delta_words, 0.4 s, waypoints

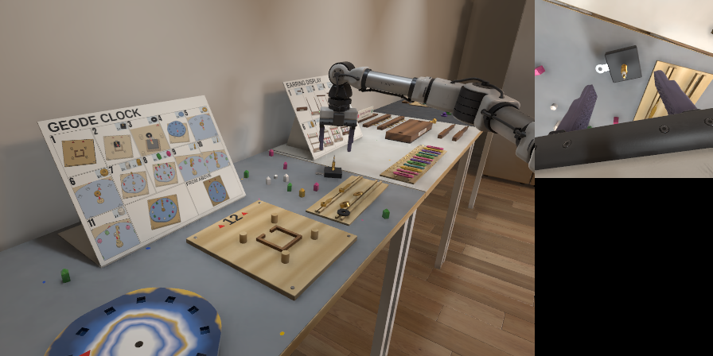R 220 330 1060, 0 100 0, 99 0 -15, 76. Base. Camera 426, 1 38 92, 100 -1 0

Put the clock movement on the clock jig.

R down 73 B500500500
